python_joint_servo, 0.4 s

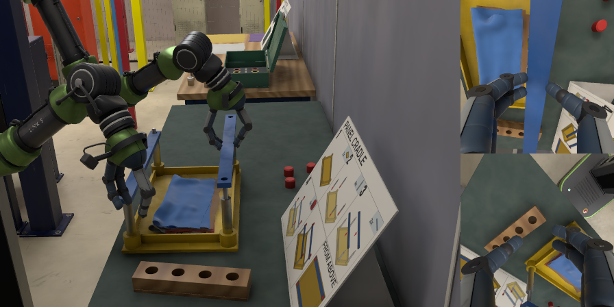R joints 4 -9 135 -22 -92 -152, 414 -287 188, 0 0 -100, -77 64 0, 41, tips 0 -30 145, 12 29 147, -12 29 146. L joints -24 17 102 -17 -82 -157, 576 32 181, 0 0 -100, 100 3 0, 24, tips 0 20 144, 12 -21 146, -12 -21 146. Torso joints 717. Base. Camera 671 -1145 668, -7 91 -40, 100 6 -4
right.servo_j([0.074, -0.156, 2.354, -0.382, -1.598, -2.657])
right.gripper.move(0.041)
right.move_thumb(0.000, -0.030, 0.145)
right.move_index(0.012, 0.029, 0.147)
right.move_middle(-0.012, 0.029, 0.146)
left.servo_j([-0.425, 0.298, 1.784, -0.289, -1.437, -2.749])
left.gripper.move(0.024)
left.move_thumb(0.000, 0.020, 0.144)
left.move_index(0.012, -0.021, 0.146)
left.move_middle(-0.012, -0.021, 0.146)
torso.move(0.717)
base.move(0.000, 0.000, 0.000)

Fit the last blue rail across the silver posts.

right.gripper.move(0.042)
right.move_thumb(0.000, -0.029, 0.146)
left.servo_j([-0.421, 0.293, 1.769, -0.285, -1.423, -2.733])
left.gripper.move(0.009)
left.move_thumb(0.000, 0.001, 0.137)
left.move_index(0.012, -0.004, 0.140)
left.move_middle(-0.012, -0.004, 0.140)
